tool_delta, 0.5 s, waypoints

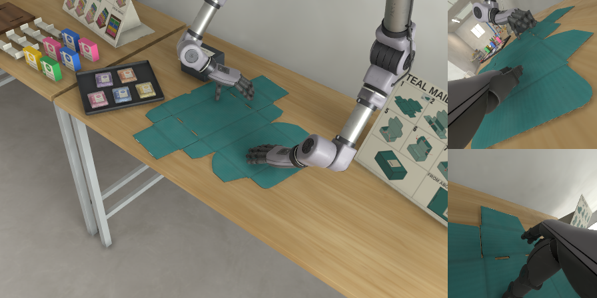R 36 1070 1458, 20 98 0, 98 -20 -3, 96, tips 14 -12 123, 26 105 124, 5 106 125, -16 106 122, -40 102 103. L 168 1121 1130, -8 99 7, 72 11 -69, 32, tips 55 -104 74, 31 -145 94, 5 -157 98, -20 -146 96, -44 -123 85. Base. Camera 1915, 0 67 74, 100 0 0

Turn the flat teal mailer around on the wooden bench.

R493497503499500500500t501500500i500500500m500500500r500500500l500500500 L501508503495501500485t500500500i500502503m500509511r500502503l500499499 B500500500
